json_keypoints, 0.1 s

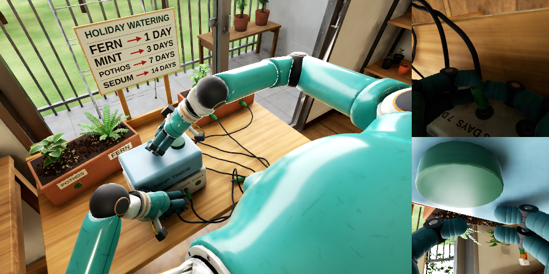R 465 104 170, 45 53 -72, -75 66 2, 26, tips 0 -22 129, 12 21 130, -12 21 130. L 320 126 35, 8 -56 -83, 20 82 -54, 3, tips 0 11 128, 12 -7 130, -12 -11 132. Base. Camera 6 221 616, 61 -38 -70, -55 -83 -2
{"right": {"points": [411.0, 40.9, 256.6, 482.2, 88.7, 169.6, 447.7, 119.3, 170.4], "thumb": [0.0, -21.9, 129.3], "index": [11.5, 21.3, 130.2], "middle": [-11.5, 21.2, 130.3]}, "left": {"points": [309.9, 193.4, 134.2, 321.9, 135.8, 28.9, 317.4, 116.9, 41.3], "thumb": [0.0, 11.0, 128.2], "index": [11.5, -6.8, 129.8], "middle": [-11.5, -11.5, 132.0]}, "base": [0.0, 0.0, 0.000]}

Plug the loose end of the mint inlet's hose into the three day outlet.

{"right": {"points": [411.2, 41.8, 250.3, 484.0, 87.6, 162.9, 446.7, 120.9, 163.6], "thumb": [0.0, -22.7, 129.2], "index": [11.5, 28.7, 135.0], "middle": [-11.5, 21.0, 130.3]}, "left": {"points": [316.3, 193.3, 133.1, 327.9, 134.4, 28.7, 324.0, 117.9, 39.5], "thumb": [0.0, 0.2, 122.3], "index": [11.5, 1.2, 124.8], "middle": [-11.5, 2.0, 124.8]}, "base": [-0.1, 0.1, 0.000]}
